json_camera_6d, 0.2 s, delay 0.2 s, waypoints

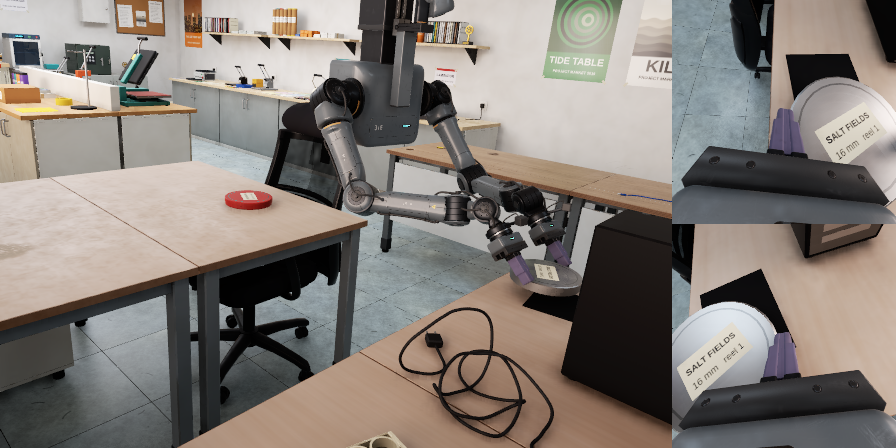R 495 143 1353, 42 86 -29, -77 17 -62, 0. L 649 109 1476, 40 86 -31, -79 15 -60, 0. Base. Camera 607, 6 -95 -32
{"right": {"position": [0.495, 0.143, 1.353], "rotation": [0.482, -0.480, -0.732, -0.769, 0.168, -0.617], "gripper": 0.000}, "left": {"position": [0.649, 0.109, 1.476], "rotation": [0.473, -0.482, -0.738, -0.787, 0.146, -0.600], "gripper": 0.000}, "base": [0.000, 0.000, 0.000]}

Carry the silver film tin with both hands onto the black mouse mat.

{"right": {"position": [0.550, 0.161, 1.308], "rotation": [0.494, -0.487, -0.721, -0.747, 0.187, -0.638], "gripper": 0.000}, "left": {"position": [0.681, 0.132, 1.412], "rotation": [0.474, -0.486, -0.735, -0.798, 0.116, -0.592], "gripper": 0.000}, "base": [0.000, 0.000, 0.000]}
